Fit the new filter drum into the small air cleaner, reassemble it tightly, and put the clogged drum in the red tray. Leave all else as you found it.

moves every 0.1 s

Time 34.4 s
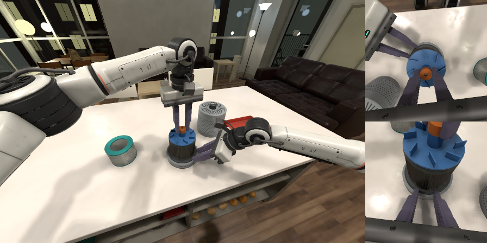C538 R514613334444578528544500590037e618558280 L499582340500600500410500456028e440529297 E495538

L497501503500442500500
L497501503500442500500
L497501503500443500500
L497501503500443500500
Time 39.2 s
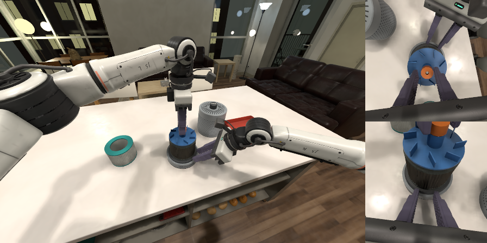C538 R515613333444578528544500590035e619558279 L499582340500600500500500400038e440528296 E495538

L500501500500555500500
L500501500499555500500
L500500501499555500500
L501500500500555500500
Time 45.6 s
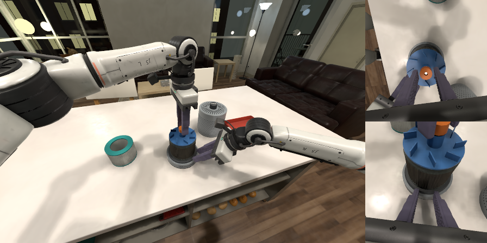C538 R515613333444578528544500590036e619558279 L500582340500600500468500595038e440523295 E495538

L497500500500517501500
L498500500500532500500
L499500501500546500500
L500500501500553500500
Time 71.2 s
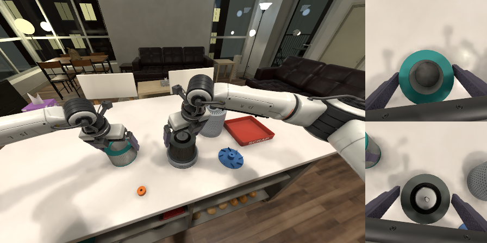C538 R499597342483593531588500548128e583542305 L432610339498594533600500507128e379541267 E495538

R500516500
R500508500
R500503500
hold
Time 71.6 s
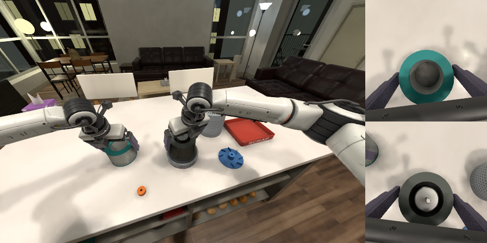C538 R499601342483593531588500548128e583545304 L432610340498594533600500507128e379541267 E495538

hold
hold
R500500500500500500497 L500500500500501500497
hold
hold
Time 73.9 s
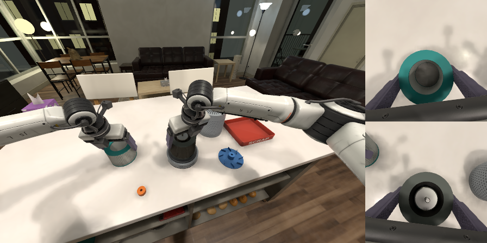C538 R499598342483593531588500548109e583544304 L432610339498594533600500506109e379541266 E495538

R500470500 L504493500500501500500
R500459500 L510484501500503500500
R500452500 L518476501500504500500
R502450501500501500500 L527471501500506500500
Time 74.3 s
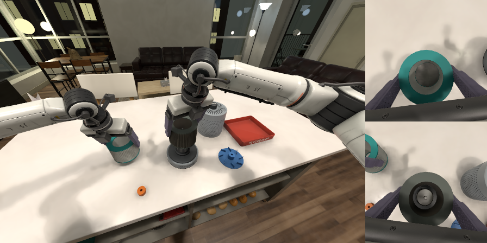C538 R499580342483593531588500548109e582536305 L438603340499594533600500502109e381539269 E495538

R507454503500502500500 L534467500500508500500
R515464506500504500500 L539465501500509500500e519481518
R525475511500506500500 L541464501500509500500
R535485517500507500500 L542464501500510500500
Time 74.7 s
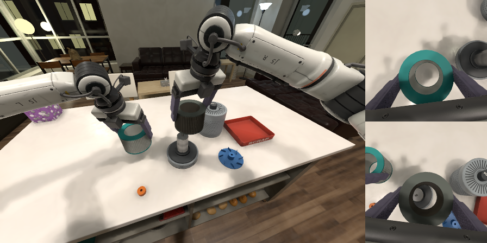C538 R507566345485593532591500542109e584529303 L455587340504595532599500488109e389531277 E495538

R543495520500508500500 L542465501500510500500
R547501522500509500500 L542466502500509500500
R548503522500509500500 L542466501500509500500
R548503522500510500500 L543469501500510500500
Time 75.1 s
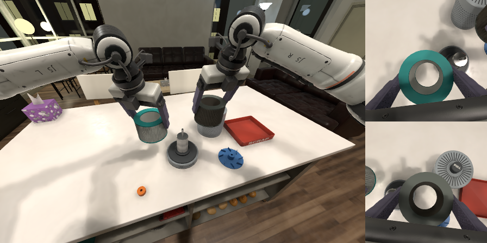C538 R528566355489594534595501530109e595530299 L474572341508595531596500474109e401524284 E495538

R548503522501510499500 L545474501500510499500
R548503522501509499500e521500487 L546484501500509499500
R548503522500509500500 L545494501501509500500
R549502522500509500500 L539504501501508500500
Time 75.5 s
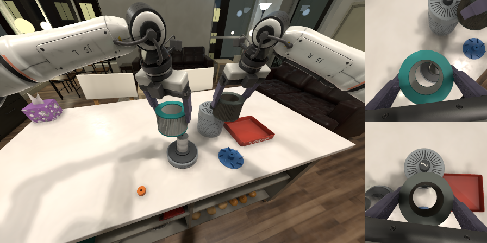C538 R549567365494594535599500516109e604531294 L494567341512595530592501460109e417520290 E495538

R548503522500509500500 L530511501500506499500
R546505521500509499500 L518514500500504499500
R545509521501510499500 L507513500
R542515519501510500500 L502509500500501500500
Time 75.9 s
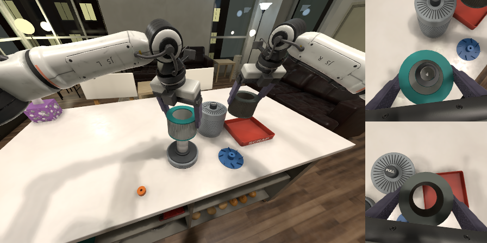C538 R570571374499593536600500501109e608532291 L500573341514595529590500456109e423522292 E495538

R538523517500509500500
R534531515500509500500
R531537514501509499500
R528537512501508499500
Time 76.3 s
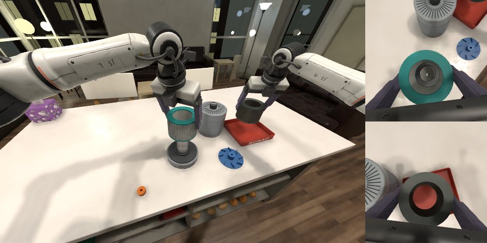C538 R584585381504594535599500488109e610538290 L501573341514595529589500455109e423523293 E495538

R523534511500507500500
R518526508500506500500
R511517505501504500500
R506509502501502500500
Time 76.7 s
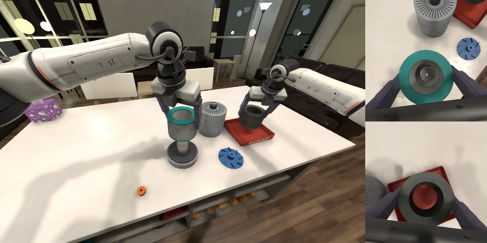C538 R591596384507593535598500481109e611542290 L500573341514595529589500455109e423522293 E495538

hold
R500500500
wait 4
R499499500
hold
hold
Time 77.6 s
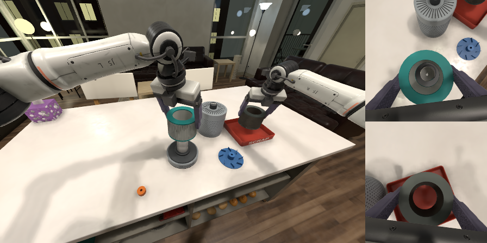C538 R591596384507593535598500480109e611543290 L500573341514595529589500455109e423522293 E495538

hold
R500500500 L500501500
R500501500 L500504500
R500505500 L499508500
R500509500 L499513500
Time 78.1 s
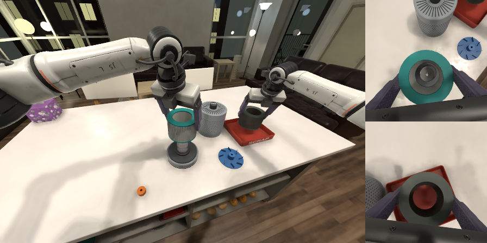C538 R591598384507593535598500480109e611543290 L500575341514595529590500455109e423523293 E495538

R500514500 L500521500e497507501
R500518500 L500527500e496510501
R501519500 L500532500e497514502
R500517500 L500535500
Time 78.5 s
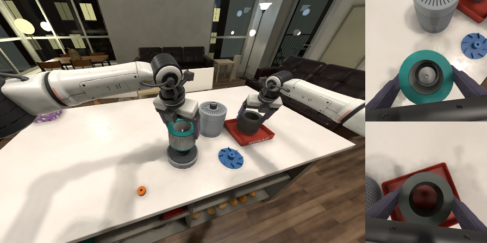C538 R591605384507593535598500480109e611546289 L500588341514595529590500455109e421528293 E495538

R500514499 L500532500
R500509499 L500527500
R500506500 L500521499
R500503500 L500514499
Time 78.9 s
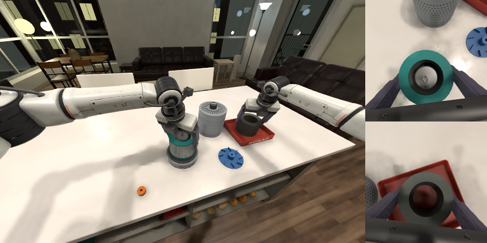C538 R591609384507593535598500480109e611548289 L500599341514595529590500455109e421534294 E495538

L500509500
R500501500 L500505500
R500501500500500500497
hold
hold
hold
L500501500500500500497
hold
R500501500500500500497
hold
hold
R500500500
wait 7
R500500500500500500519 L500501500500500500519
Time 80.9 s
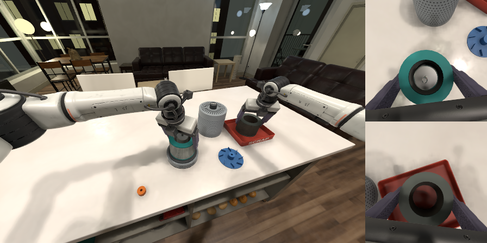C538 R591609384507593535598500480109e611548289 L500601341515595529589500455109e421536294 E495538

hold
hold
hold
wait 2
R500499500 L500499500
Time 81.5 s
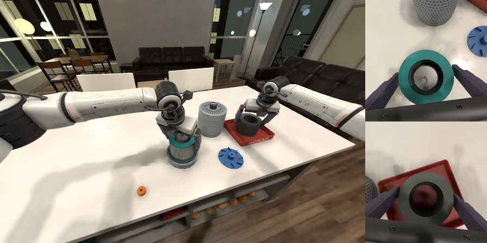C538 R591609384507593535598500480128e611548289 L500601341515595529589500455128e421536294 E495538

R500496500 L500495500
R500491500 L500488500
R500482500 L499479501
R499476498 L499471500499499500500
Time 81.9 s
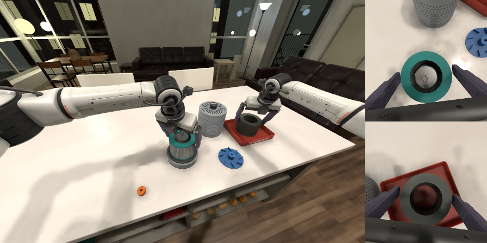C538 R591605384507593535598500480128e611546289 L500596341515595529589500455128e421533294 E495538

R495474493499499500500 L499463499498496500500
R490477486499498500500 L498460497497493499500
R483483478499497500500 L493464491495488499500
R477491470499496500500 L486471483494484499500
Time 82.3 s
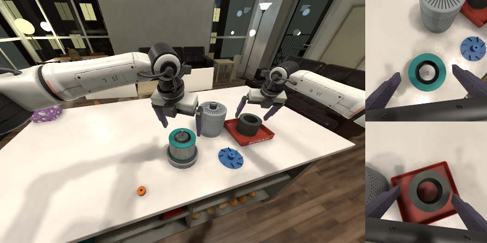C538 R587595378506594535599500483128e613543287 L499580340513596526594497466128e421525293 E495538

R473496464499495500500 L477482474493482499500
R470500460498495500500 L471493467492482498500
R469502459497495500500 L468504464492481499500
R469505460498494501500 L468513464492480500500
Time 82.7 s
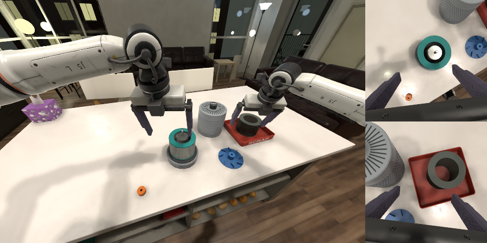C538 R574594362504594534600499490128e619543282 L487576326509598519599492494128e412523289 E495538

R471509461498494501500 L470522466493480500500
R472513462497494501500 L472530468493481500500
R472518464497494500500 L474536470492481501500
R474522466498495500500 L476540473492480501500
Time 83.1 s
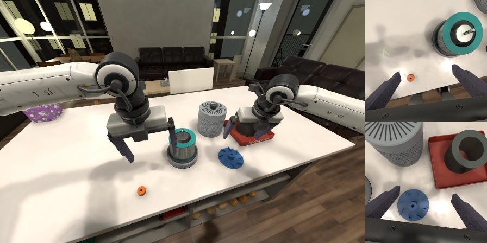C538 R562599345501595532600499499128e621545279 L475588312505599510597493524128e400528284 E495538

R479522472498496501500e501504498 L478542475493480502500e484515492
R485519480498496501500 L479541476494482502500
R492514489 L483536479495484502500
R496511494 L486530484496487502500
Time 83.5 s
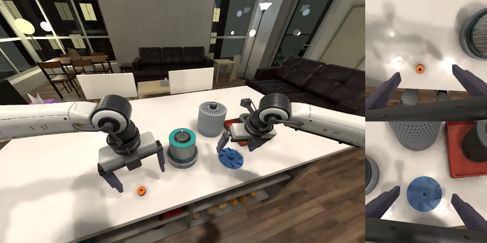C538 R555607336499595530600500505128e621547278 L466605302500600502586499550128e393535281 E495538

L491521490498492501500
L495512494499496501500
L498505498
R500500500 L500502500499500500500
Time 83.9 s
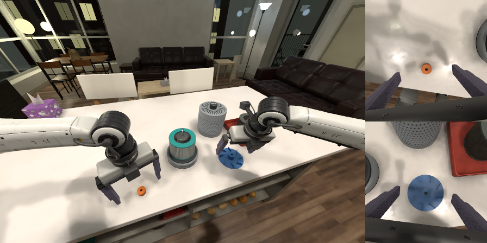C538 R555609335498595530600500505128e621548278 L463612299499600500582501557128e392538280 E495538

L500500500
hold
hold
hold
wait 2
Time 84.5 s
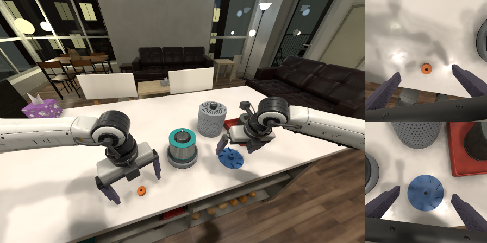C538 R555609335498595530600500505128e621548278 L463612299499600499582501557128e391538280 E495538

R500501501500499500460 L500500500500500500460
R500501501500499500460 L500500500500500500460
R501500500500500500460 L500500500500500500460
L500500500500500500460
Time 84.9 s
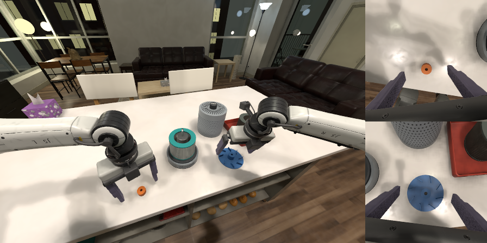C538 R555609335498595530600500505128e621548278 L463612299499600499582501557093e391538280 E495538

L500500500500500500460
L500500500500500500460
L500500500500500500460
R500500500500500500460 L500500500500500500471
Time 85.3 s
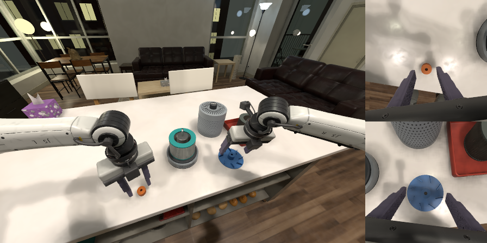C538 R555609335498595530600500505087e621548278 L463612299499600499582501557047e391538280 E495538

R500500500500500500460
R500500500500500500460
R500500500500500500477
hold
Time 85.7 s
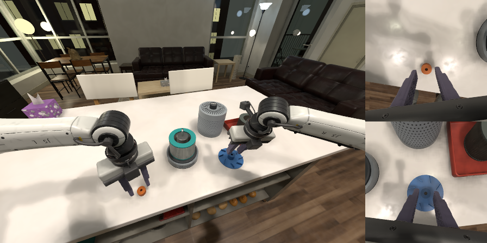C538 R555609335498595530600500505036e621548278 L463612299499600499582501557044e391538280 E495538

R500501500
R500504501
R500507501
R500511502
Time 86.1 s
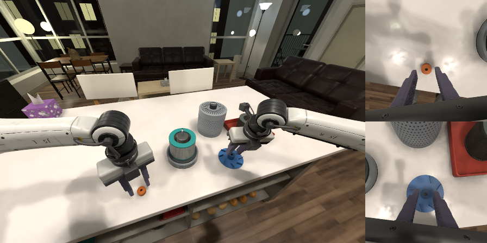C538 R555611336498595530600500505036e621548278 L463612299499600499582501557044e391538280 E495538

R499514502
R500515501501499499500
R500513501
R499508500
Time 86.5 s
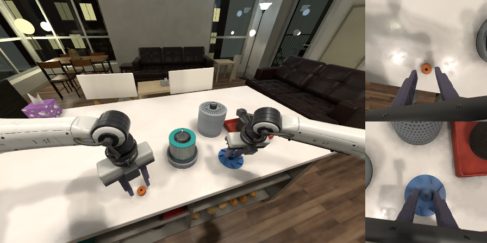C538 R555617336499595530600499506036e621551278 L463612299499600499582501557044e391538280 E495538

R500504500
R500502500
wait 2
R500500500500500500485
hold
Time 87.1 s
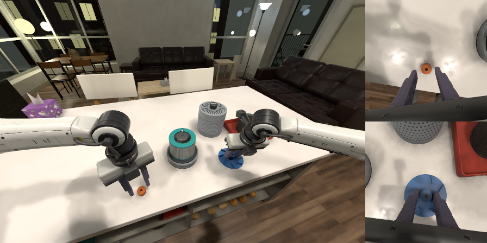C538 R555618336499595530600499506036e621551278 L463612299499600499582501557044e391538280 E495538

hold
hold
hold
hold
R500499500500500500494
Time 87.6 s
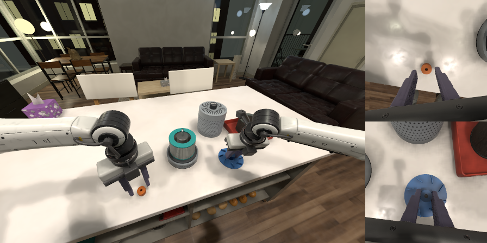C538 R555618336499595530600499506026e621551278 L463612299499600499582501557044e391538280 E495538

R500496500 L500502500
R500491500500499500500 L500505501
R498482500500498500500 L500509501
R495473500500496500500 L500513501501499500500
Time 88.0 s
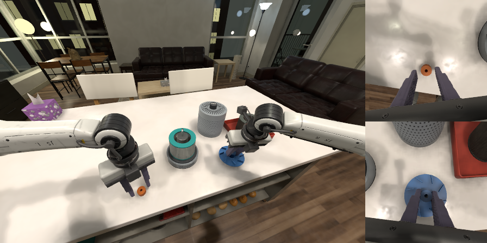C538 R554612336498595530600499508026e621550278 L463615299499600499582501557044e391539280 E495538

R488467501500495500500 L500514501
R480463502500493500500 L500513500
R473463503499492500500e483484520 L500510500
R467465503499492500500 L500506500
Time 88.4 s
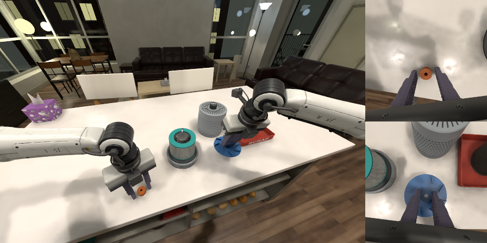C538 R545596337495595529598499519026e616544284 L463620299499600500581501558044e392542280 E495538

R464466503500492501500 L500503500
R464467503500492501500
R464468503500492500500 L500500500
R462468503500492500500
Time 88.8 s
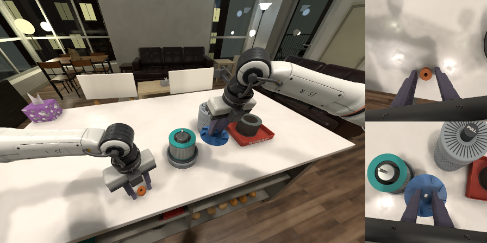C538 R529582338491596528595500531026e605538294 L463620299499600500581501558044e392543280 E495538

R460472503500492500500
R459477504501492501500
R458485504501492501500
R458492504500492501500
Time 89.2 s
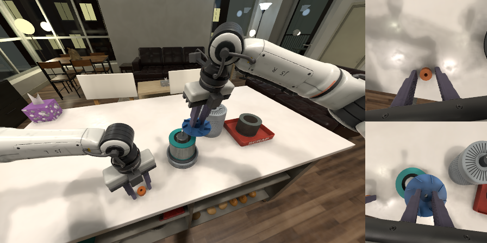C538 R510573340487596527591500542026e590532302 L463620299499600500581501558044e392543280 E495538

R464499503500493500500
R472503502501495500500
R482505502501497501500
R492505501
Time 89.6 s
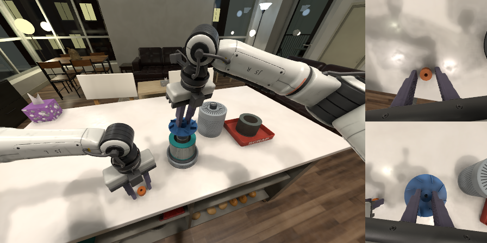C538 R500575341485595526588500548026e579532305 L463620299499600500581501558044e392543280 E495538

R498504500
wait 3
R500500500
R500501500
R500503500
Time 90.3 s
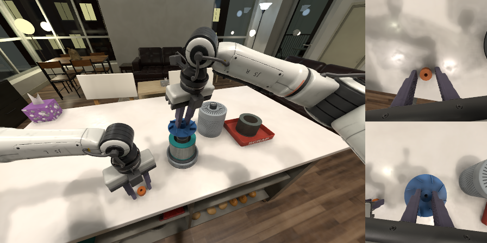C538 R499575341485595526588501548026e579533305 L463620299499600500581501558044e392543280 E495538

R500504500
R500505500
R500505500
R500506500
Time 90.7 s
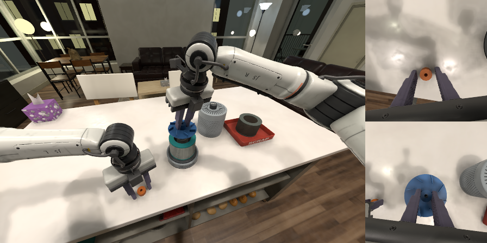C538 R499578341485595526588501548026e580534305 L463620299499600500581501558044e392543280 E495538

R500505499
R500506500
R500505500
R500505500
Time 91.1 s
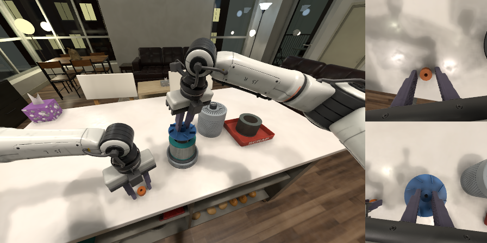C538 R499580341485595526588501548026e580535305 L463620299499600500581501558044e392543280 E495538

R500505500
R500505500
R500505500
R499505500
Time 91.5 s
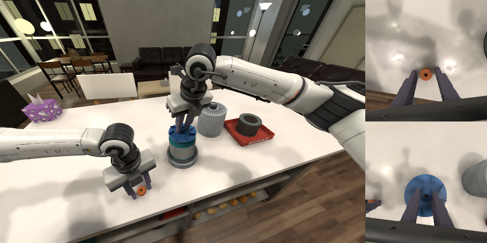C538 R499582341485595526588501548026e580536305 L463620299499600500581501558044e392543280 E495538

R499505500
R500505500
R500505500
R500506500
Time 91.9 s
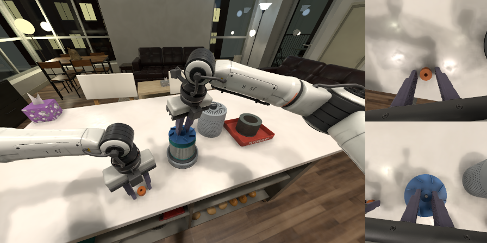C538 R499585341485595526588501548026e580537305 L463620299499600500581501558044e392543280 E495538

R500506500
R500505500
R500505500
R500504500
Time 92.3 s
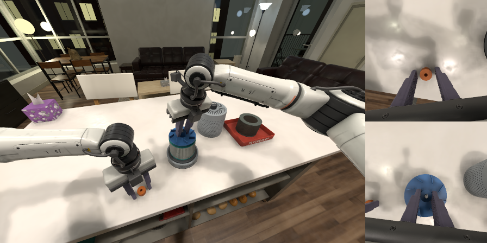C538 R499587341485595526588501548026e581539305 L463620299499600500581501558044e392543280 E495538

hold
hold
R500500500500500500500
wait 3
R500500501500500500510 L500500500500500500478
hold
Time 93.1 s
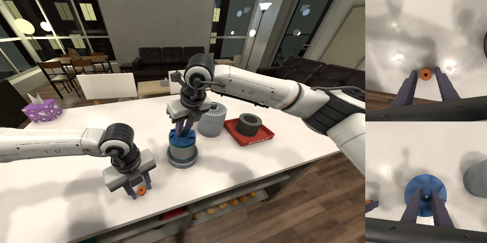C538 R499587341485595527588500548026e581538305 L463620299499600500581501558044e392543280 E495538

hold
hold
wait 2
L500500500500500500492
R500498499
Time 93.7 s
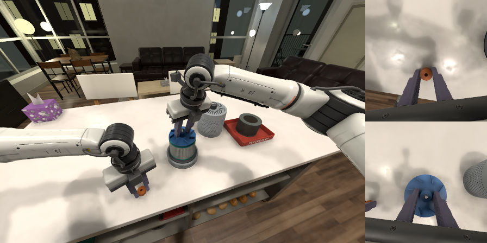C538 R499587341485595527588500548036e581538305 L463620299499600500581501558028e392543280 E495538

R500496499
R500489500 L501495501500499500500
R500482501 L503489503500496500500
R505478506500502500500 L507479509500491499500
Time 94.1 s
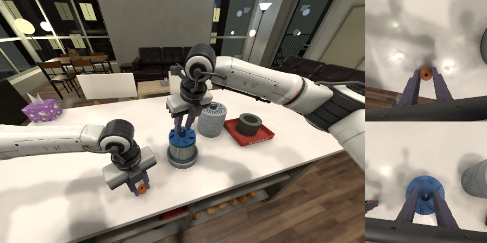C538 R500581341485595527588500548036e580536305 L464617300499600500579500562028e392542280 E495538

R510478511500503500500 L512471514500486499500
R519482521500505500500 L517465519500480500500
R526487529501507500500 L521461523500476500500
R532492535502509501500 L523459525500474500500
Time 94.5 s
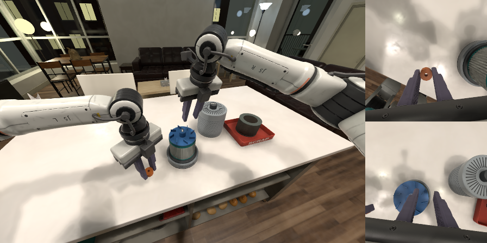C538 R509574351487595529592500540036e582532304 L472601309500600500556500583028e399535285 E495538

R535494539502509501500 L523459526500473500500
R536495541502509500500 L524460527500473500500
R536496541502509500500 L524461528500473500500
R536496541502510500500 L526466529501473500500
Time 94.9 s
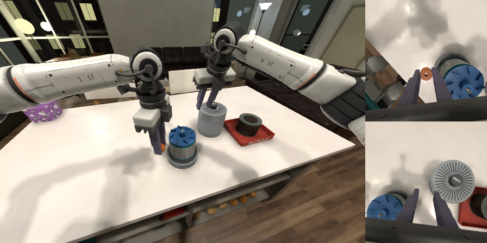C538 R525572369491594532596500527036e586532303 L482583321500600499517501599028e413526290 E495538

R536497540502509500500 L528472531501473499500
R531498535502508500500 L530481534501474499500
R525500529502507500500 L529489535501476500500
R517501519502504500500 L525498529501480500500
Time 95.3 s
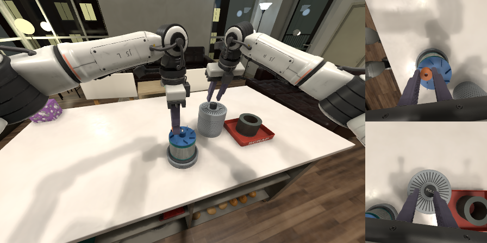C538 R537571383494594535599500516036e585531303 L495576335500600499479501598028e431520294 E495538

R509502511502502500500 L519503522501485500500
R503501505 L511505514501491499500
L505505507
L501504502501499500500
